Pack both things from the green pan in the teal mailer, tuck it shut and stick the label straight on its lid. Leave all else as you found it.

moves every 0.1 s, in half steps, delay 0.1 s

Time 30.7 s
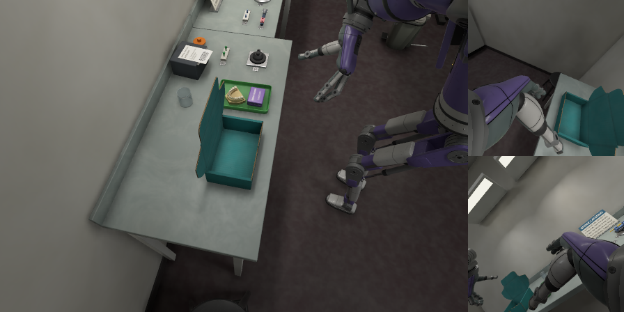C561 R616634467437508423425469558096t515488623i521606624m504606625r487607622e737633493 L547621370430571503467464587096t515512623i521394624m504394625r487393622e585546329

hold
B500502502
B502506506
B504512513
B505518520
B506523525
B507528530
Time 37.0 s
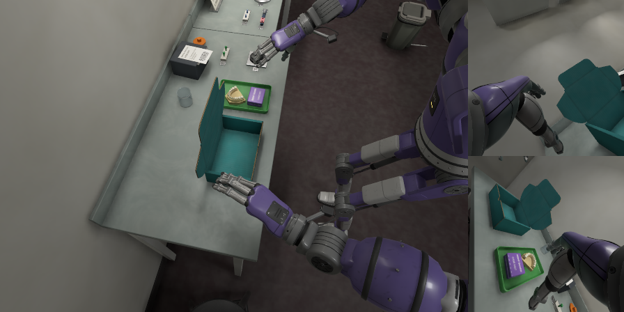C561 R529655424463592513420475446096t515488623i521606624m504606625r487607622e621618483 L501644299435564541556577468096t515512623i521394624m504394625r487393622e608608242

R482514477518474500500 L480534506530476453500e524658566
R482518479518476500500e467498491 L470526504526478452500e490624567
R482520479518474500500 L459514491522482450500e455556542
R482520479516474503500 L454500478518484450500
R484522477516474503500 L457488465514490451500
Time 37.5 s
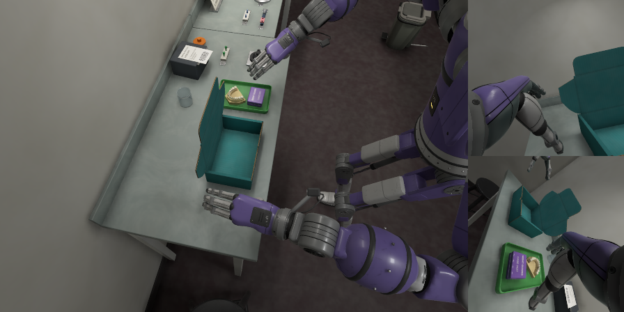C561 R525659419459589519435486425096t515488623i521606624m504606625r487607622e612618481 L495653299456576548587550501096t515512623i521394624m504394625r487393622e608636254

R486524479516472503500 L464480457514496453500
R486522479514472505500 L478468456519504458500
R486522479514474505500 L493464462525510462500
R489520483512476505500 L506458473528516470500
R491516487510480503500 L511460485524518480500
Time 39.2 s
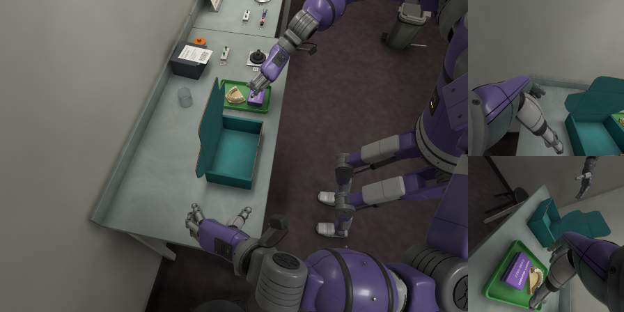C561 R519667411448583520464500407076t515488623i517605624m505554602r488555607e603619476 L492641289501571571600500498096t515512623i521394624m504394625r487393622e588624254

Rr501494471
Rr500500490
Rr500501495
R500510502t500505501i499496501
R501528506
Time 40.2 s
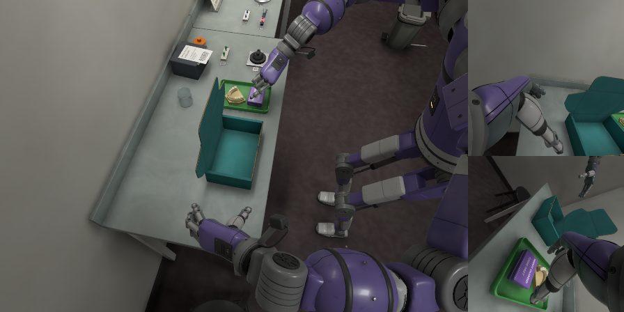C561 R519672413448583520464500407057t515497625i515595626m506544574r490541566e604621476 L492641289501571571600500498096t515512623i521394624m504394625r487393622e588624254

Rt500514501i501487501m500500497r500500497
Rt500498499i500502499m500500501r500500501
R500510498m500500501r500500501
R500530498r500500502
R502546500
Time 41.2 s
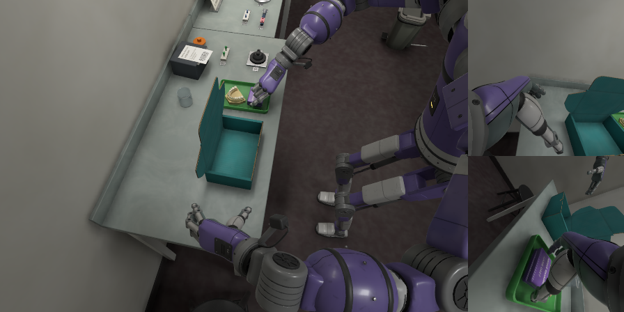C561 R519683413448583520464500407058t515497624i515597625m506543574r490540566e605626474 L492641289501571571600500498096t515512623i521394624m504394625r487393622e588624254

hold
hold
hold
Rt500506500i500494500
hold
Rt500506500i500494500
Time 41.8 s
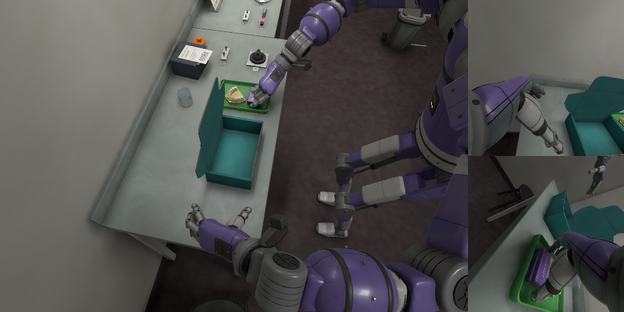C561 R519685412448583520464500407054t515499624i515594625m506543574r490540566e605627473 L492641289501571571600500498096t515512623i521394624m504394625r487393622e588624254

Rt500506500i500494500
Rt500501500i500499500
Rt500508501i500492501m500500499r500500499
Rt500514500i501486500m500500497r500500497
Rt500520500i501481500
R500488498m500500497r500500497
R497464492i501481499m500500497r500500497
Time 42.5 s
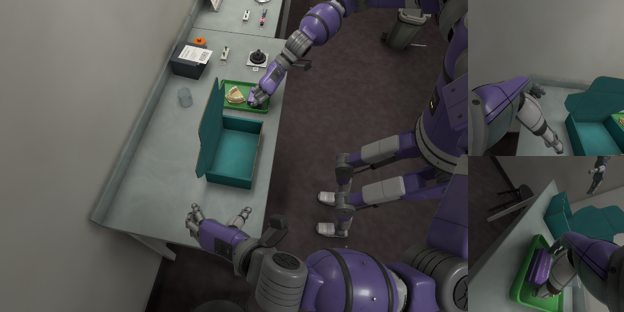C561 R519685413448583520464500407047t515504624i515589625m506544572r490540564e605627473 L492641289501571571600500498096t515512623i521394624m504394625r487393622e588624254

R492442479500502500500t501519499m500500497
R484430457500504500500m500500497r500500497
R477430436500508500500
R473436418500510500500m500500497r500501497
R470450410500514500500e429506440
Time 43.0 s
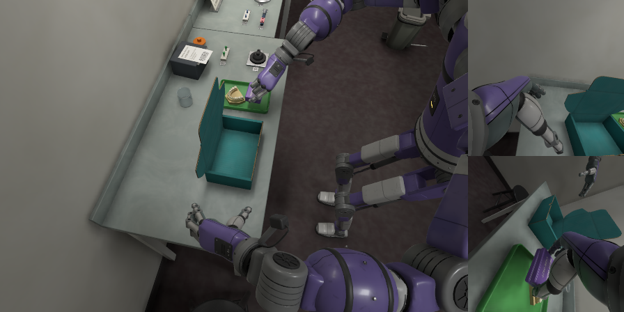C561 R516671404449583522461500408047t516504624i515589625m506544567r490540559e599625470 L492641289501571571600500498096t515512623i521394624m504394625r487393622e588624254

R470458402500516500500
R468470400500516500500m500501497r500501498
R465476399500516502500
R461484399500514502500
R457492399500514500500
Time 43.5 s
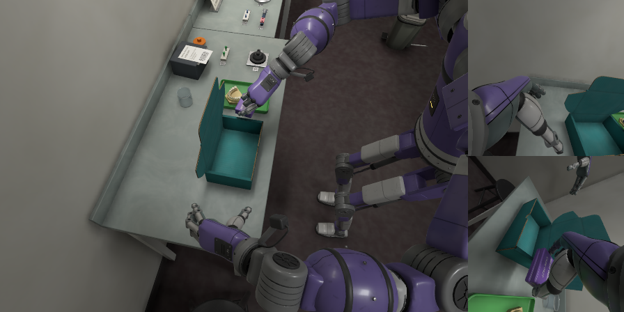C561 R507661377452583529448500415048t516504624i515589625m506545563r490542556e578627445 L492641289501571571600500498096t515512623i521394624m504394625r487393622e588624254

R461506415500510500500
R471522436
R481526463
R491518485
R496506496
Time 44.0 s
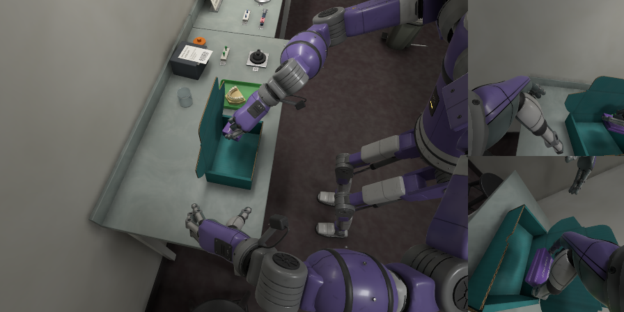C561 R499664361454583532443500418048t516504624i515589625m506545563r490542556e572629429 L492641289501571571600500498096t515512623i521394624m504394625r487393622e588624254

hold
hold
hold
R500524500e504504500
R500548500e508514497
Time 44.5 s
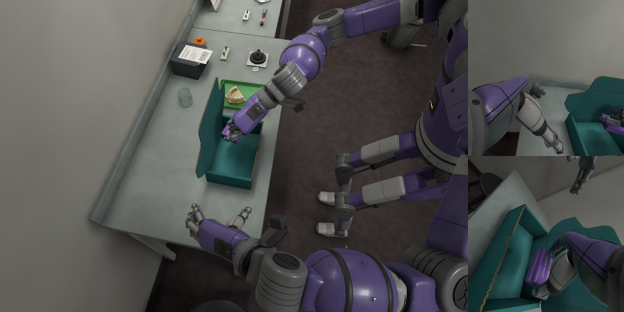C561 R499664360454583532444500417048t516504624i515589625m506545563r490542556e572629429 L492641289501571571600500498096t515512623i521394624m504394625r487393622e588624254

R500568500
R500572500
R502566500
R502552500
R500536500
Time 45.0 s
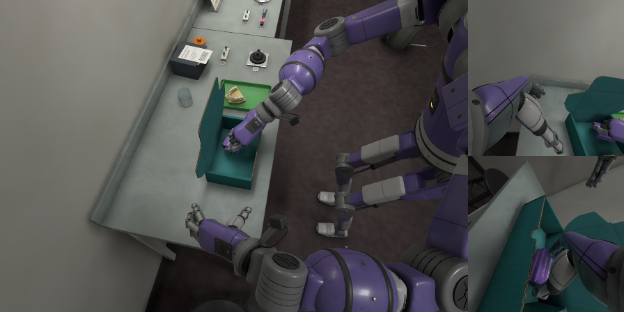C561 R499682360454583532444500417048t516504624i515589625m506545563r490542556e576636426 L492641289501571571600500498096t515512623i521394624m504394625r487393622e588624254

R500522500
R500510500
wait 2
Rt499514500i501486500r500501500
Rt500505500i500495500
Rt500499500i500501500r500499500
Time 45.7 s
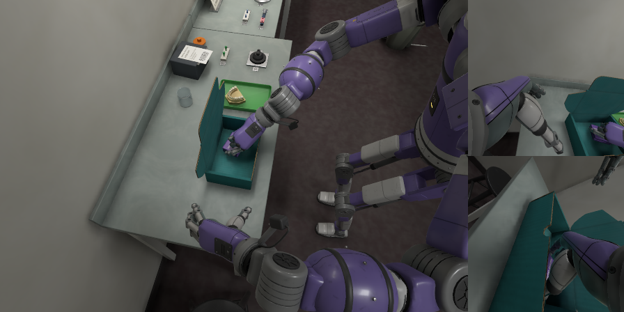C561 R499685360454583532444500417048t515504624i515589625m506545563r490543556e577637426 L492641289501571571600500498096t515512623i521394624m504394625r487393622e588624254

Rt500499500i500501500r500499500
Rt500498500i500502500
Rt500498500i500502500
Rt500494500i500506500m500500502r500500502
Rt500495500m500499506r500499505
Rr500498506
Rm500500506r500498506
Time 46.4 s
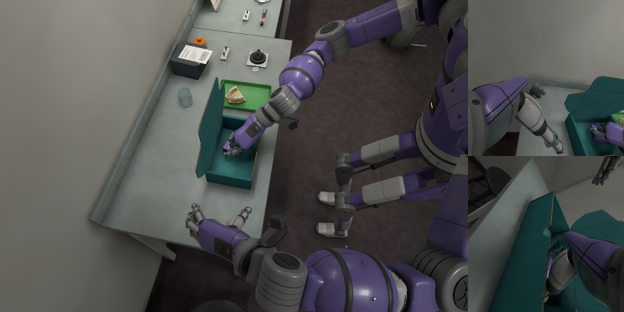C561 R499685360454583532444500417059t515497624i515597625m506544567r490541559e577637426 L492641289501571571600500498096t515512623i521394624m504394625r487393622e588624254

R500496500m500500506r500500505
R500466500
R502432500500502500500r500500502
R504410498494510501500m500500501e483468511
R506410498488520499500m500500501r500500501e484474505
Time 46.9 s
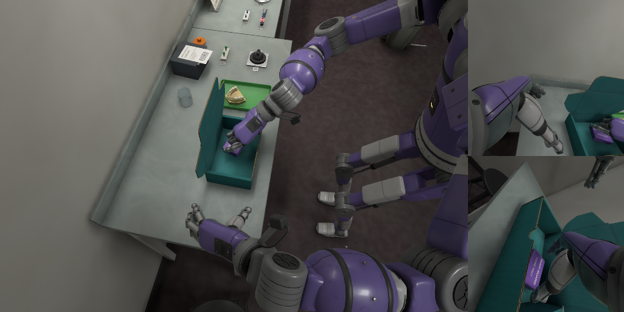C561 R499676360454583532442500418059t515496624i515597625m506544574r490540565e576635427 L492641289501571571600500498096t515512623i521394624m504394625r487393622e588624254

R506422498484528499500e490486497
R510438497482532500500e495496488
R512456501482534500500
R515472507484536499500
R515486515484536499500
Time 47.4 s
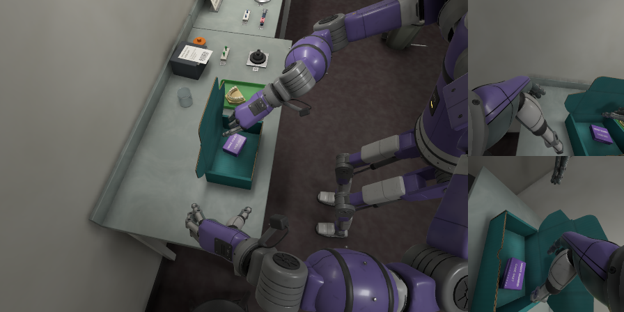C561 R502659360463588530423489437059t515496624i515597625m506544574r490540566e574631426 L492641289501571571600500498096t515512623i521394624m504394625r487393622e588624254

R515494517484534501500
R514500523484534501500
R514506527484536499500
R513506531484536499500
R511508533484534501500
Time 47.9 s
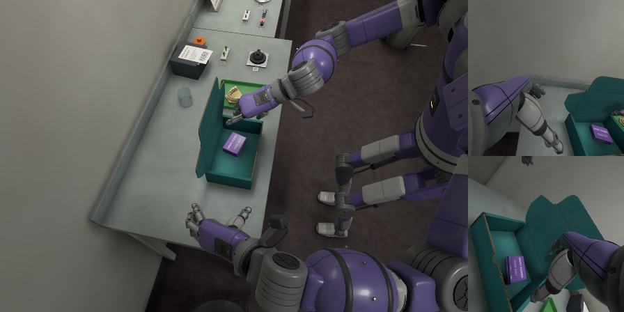C561 R507659367473593526407481470059t515496624i515597625m506544574r490540566e578638425 L492641289501571571600500498096t515512623i521394624m504394625r487393622e588624254

R509508537484534501500
R509508539484534501500e515516511
R507508542482536502500e515516513
R507508542480534504500
R505510542480534504500
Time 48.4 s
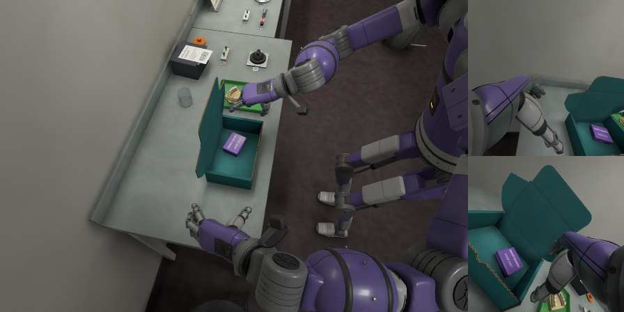C561 R509661376478596518403477503059t515496624i515597625m506544574r490540566e582643428 L492641289501571571600500498096t515512623i521394624m504394625r487393622e588624254

R506508544480534504500
R504510548480534502500
R504508546480532502500
R502508548478532502500
R500508548478530504500
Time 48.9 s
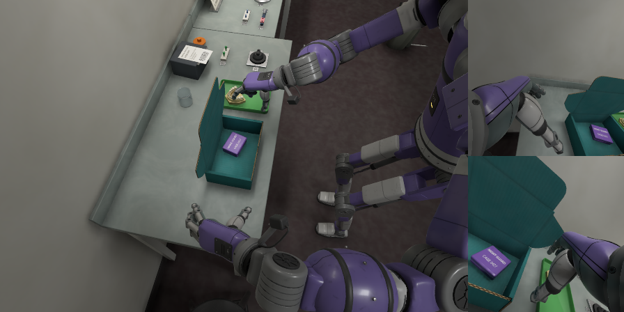C561 R510663386479598507408478533059t515496624i515597625m506544574r490540566e587647430 L492641289501571571600500498096t515512623i521394624m504394625r487393622e588624254

R498510550478530504500e519512516
R496508550478532504500e517510517
R492506551478530502500
R488506551476530502500
R486508551476532502500
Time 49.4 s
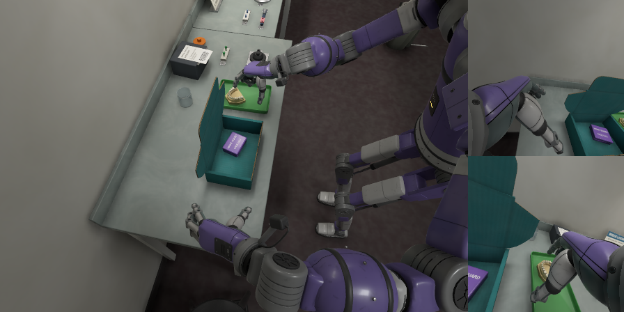C561 R509665399477597493421486560059t515496624i515597625m506544574r490540566e592651434 L492641289501571571600500498096t515512623i521394624m504394625r487393622e588624254

R482508552478532502500
R478512550480532500500
R474516550480530500500
R475528542486520501500
R477540536494512501500
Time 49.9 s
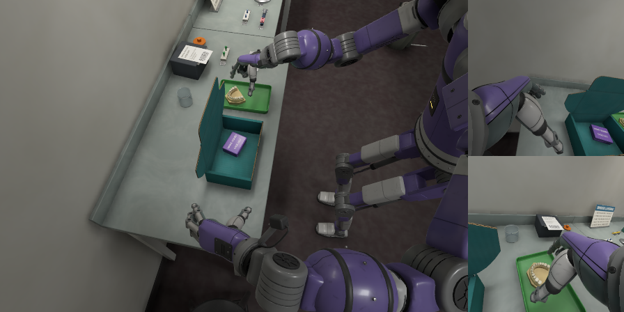C561 R503668412473594481441499581059t515496624i515597625m506544574r490540566e593652433 L492641289501571571600500498096t515512623i521394624m504394625r487393622e588624254

R486530521
R493514509
hold
hold
hold
R500522500
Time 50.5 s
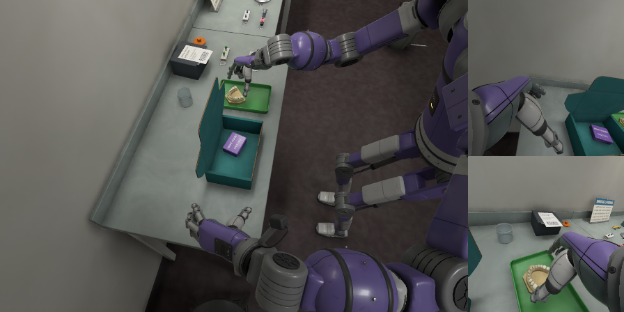C561 R501673416472594481444500583059t515496624i515597625m506544574r490540566e594652434 L492641289501571571600500498096t515512623i521394624m504394625r487393622e588624254

R500542500e512506503
R500552498
R500544500
R500536498
R500526500
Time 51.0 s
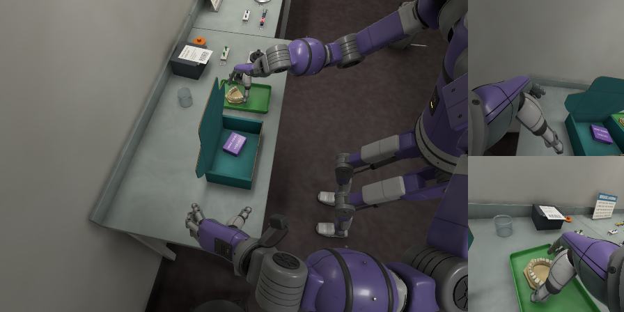C561 R501682415472594481444500583059t515496624i515597625m506544574r490540566e596654433 L492641289501571571600500498096t515512623i521394624m504394625r487393622e588624254

hold
R500506500
hold
R500500500
Rt500503500i500496500
Rt500506500i500494500
Ri500494500
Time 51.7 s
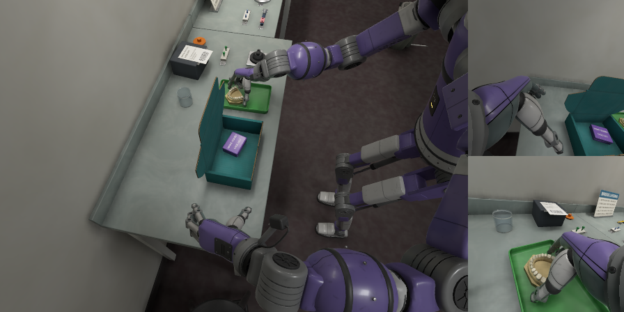C561 R501686415472594481444500583056t516498624i515595625m506544574r490540566e597655433 L492641289501571571600500498096t515512623i521394624m504394625r487393622e588624254

Rt499505500i500494500
Rt499505500i500494500
Rt500505500i500494500
Rt500501500i500498500
Rt500508500i500492500m500500499r500500499
Rt500515500i501485500m500500497r500500497
Rt501519500i502481500
R500496500m500500497r500500497
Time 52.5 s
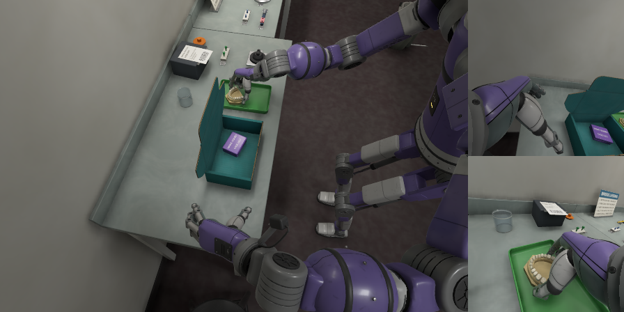C561 R501686415472594481444500583046t515504624i515587625m506544573r490540564e597655433 L492641289501571571600500498096t515512623i521394624m504394625r487393622e588624254

R503474494t501520499i501481499m500500497r500500497
R509448485m500500497
R519430466500490502500m500500497r500500497
R530422445500480500500e492494505
R536432427500472500500t502519499m500500497r500501497e492494501
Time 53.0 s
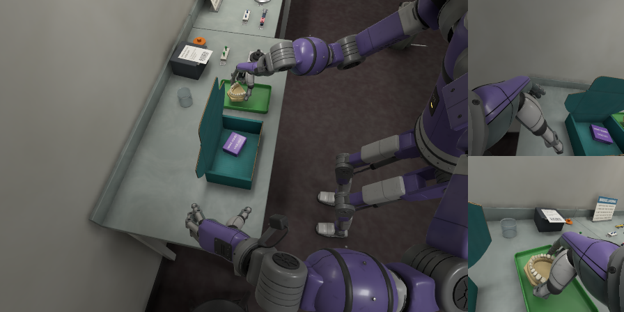C561 R503675410472594480440500580045t515505624i515587626m506544568r490540560e596654432 L492641289501571571600500498096t515512623i521394624m504394625r487393622e588624254

R533444415500466500500e484488505
R525458410500462500500e478482506
R516468408500460498500m500500497r500501498e474480500
R506476407498460498500e468472499
R498484406498460500500e465472491
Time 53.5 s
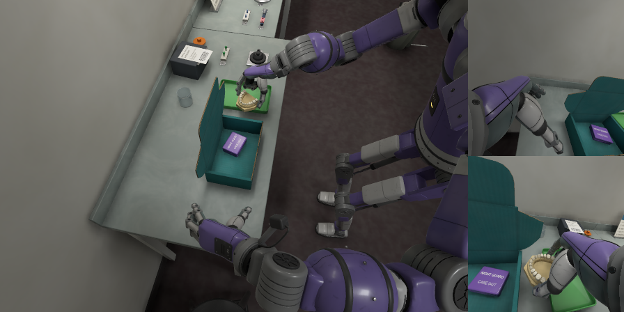C561 R510662385481594472416500555045t515505624i515587626m506544564r490542557e590649433 L492641289501571571600500498096t515512623i521394624m504394625r487393622e588624254

R488490409500460500500m500501499r500501499e466476479
R482494407500460500500e467480465
R472494404498462500500e464478455
R466496403498462500500e461474447
R459498399498464500500e461466439
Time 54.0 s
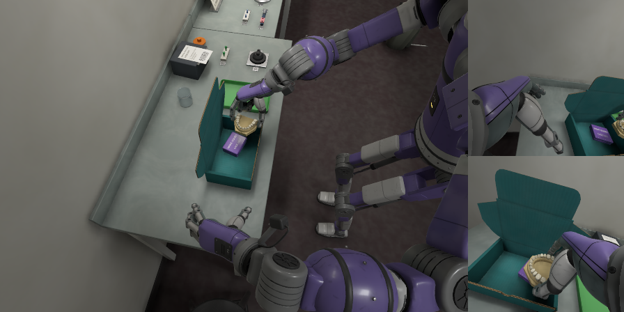C561 R505661361493594467403500522045t515505624i515587626m506545563r490543556e581643423 L492641289501571571600500498096t515512623i521394624m504394625r487393622e588624254

R457502399500468500500e459456441
R463516417500480502500e462452457
R471528440500490502500e470460472
R484520471e483474489
R493510489498500500500e492486499
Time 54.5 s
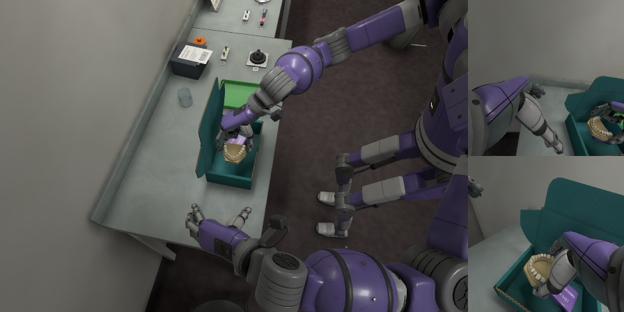C561 R498665342498594467400500506045t515505624i515587626m506545563r490543556e573634414 L492641289501571571600500498096t515512623i521394624m504394625r487393622e588624254

Re496492504
hold
hold
hold
R500522500e500500504
R500546500e501500506
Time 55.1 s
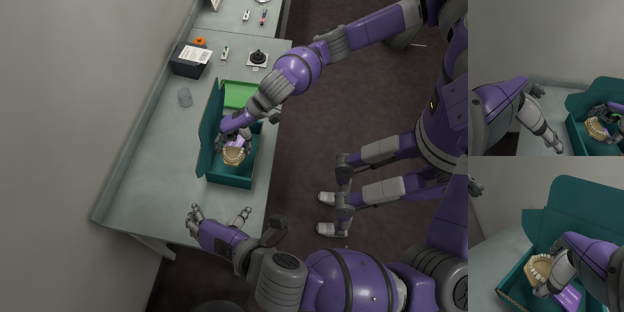C561 R497665342498594466400500506045t515505624i515587626m506545563r490543556e572632414 L492641289501571571600500498096t515512623i521394624m504394625r487393622e588624254

R500566500e501500506
R500572500e498496504
R500568500e498496502
R500552502e496496498
R500536500e498496498
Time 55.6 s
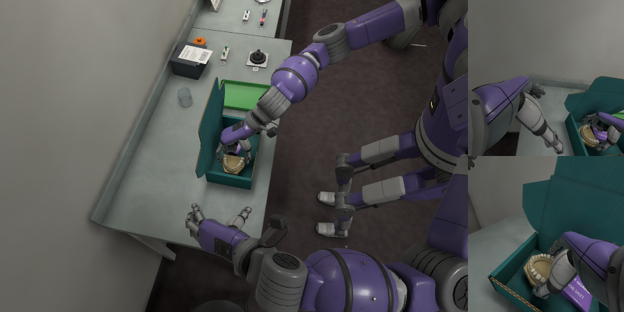C561 R497681342498594466400500506045t515505624i515587626m506545563r490543556e572631414 L492641289501571571600500498096t515512623i521394624m504394625r487393622e588624254

R498520500e498494498
R500510500e498498498
Re500498500
Rt500519499
hold
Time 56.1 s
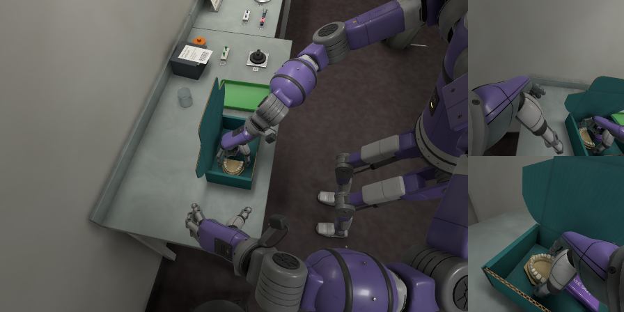C561 R497686342498594466400500506045t515505624i515587626m506545563r490543556e571630414 L492641289501571571600500498096t515512623i521394624m504394625r487393622e588624254

R500502500t500514499i501485499
Rt500505500i500495500
Rt501500500i500501500
Rt501499500i500502500
Rt500498500i500502500
Rt500498500i500502500
Rt500494500i500506500m500500502r500499502
Rt500496500m500499506r500499505
Rr500497506
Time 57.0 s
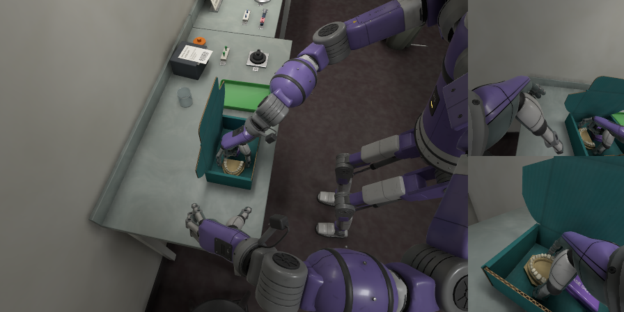C561 R497686342498594466400500506052t515501624i515592625m506545563r490543556e571630414 L492641289501571571600500498096t515512623i521394624m504394625r487393622e588624254

Rm500500506r500498507
R500494500m500500506r500499505
R500468500r500500504e487476513
R502438500e478458524
R506414503m500500501e478454530
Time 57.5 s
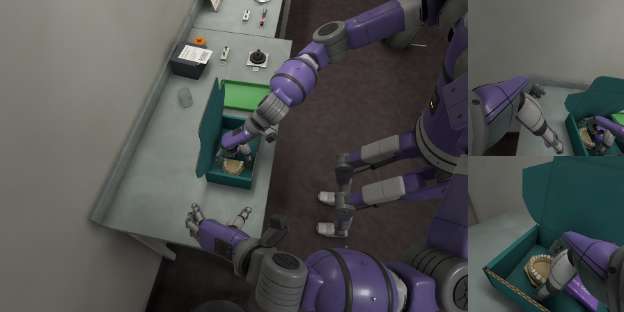C561 R497682342498594466400500506056t515498624i515595625m506544573r490540565e569626416 L492641289501571571600500498096t515512623i521394624m504394625r487393622e588624254

R514404503m500500501e484458529
R523400506500498502500e487458533
R533404509
R548416518502498504500
R561426529502498504500
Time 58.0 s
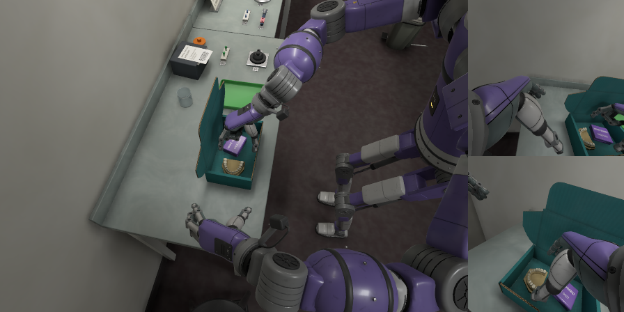C561 R502660343497594466400499506056t515498624i515595625m506544574r490540566e567618424 L492641289501571571600500498096t515512623i521394624m504394625r487393622e588624254

R564442547
R559446563500500496500
R550448572497502492500
R542444573
R533444557500502496500
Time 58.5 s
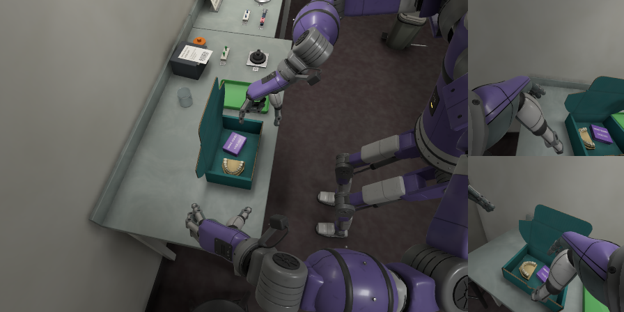C561 R517644356496594466400498506056t515498624i515595625m506544574r490540566e570614440 L492641289501571571600500498096t515512623i521394624m504394625r487393622e588624254

R525448540
R516470519
R507488507
hold
hold
